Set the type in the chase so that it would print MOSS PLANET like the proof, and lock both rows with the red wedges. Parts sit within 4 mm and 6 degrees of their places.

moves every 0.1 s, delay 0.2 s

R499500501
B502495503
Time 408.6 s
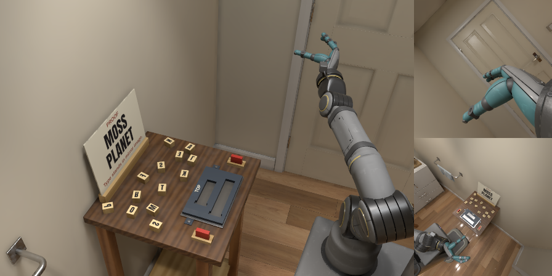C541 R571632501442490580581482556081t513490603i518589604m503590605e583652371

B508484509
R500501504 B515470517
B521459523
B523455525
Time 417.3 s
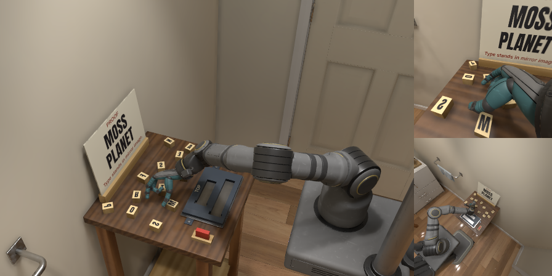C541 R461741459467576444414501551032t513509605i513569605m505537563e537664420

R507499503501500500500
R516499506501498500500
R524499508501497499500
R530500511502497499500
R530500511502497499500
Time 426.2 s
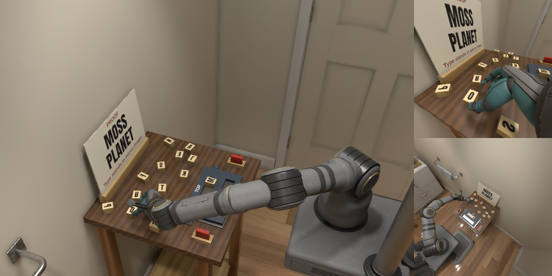C541 R448740451436574521532500595032t513508605i513570605m505536562e540670406

hold
hold
hold
hold
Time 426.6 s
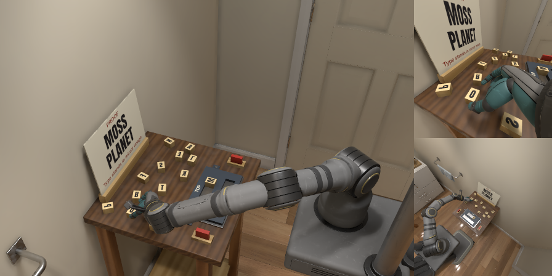C541 R448741451436574522532500595032t513508605i513570605m505536562e540671407

hold
R501499502
hold
R500499502
hold
R500499501
hold
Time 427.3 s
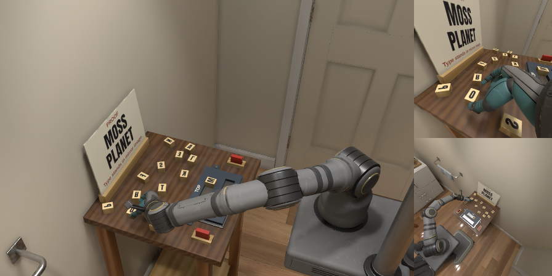C541 R448740451436574522532500595032t513508605i513570605m505536562e540671407

R500500501t500502500i500497500
R495507503t500505500i500495500
R491514505i500495500e490512512
R490515506t500505500i500495500e489513514
R492511505t500504500i500495500e492509512
R496506503t500504500i500495500
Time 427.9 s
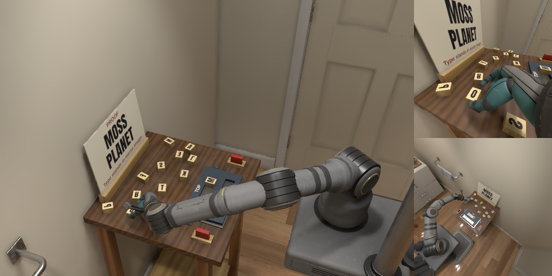C541 R446744452437574522532500595026t513512605i513565605m505536562e537674410

R498502501t500504500i500495500
Rt500504500i500495500
Rt500505500i500495500
Rt500503499i500498499
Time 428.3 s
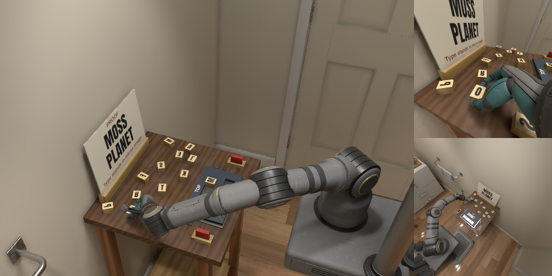C541 R444746453436574522532500595019t513516605i513560605m505536562e536676412

Rt500509498i501492498m500500498
Rt501515496i502486496m500500497
Rt501516496i502484496
Rt501516496i502484496m500500497
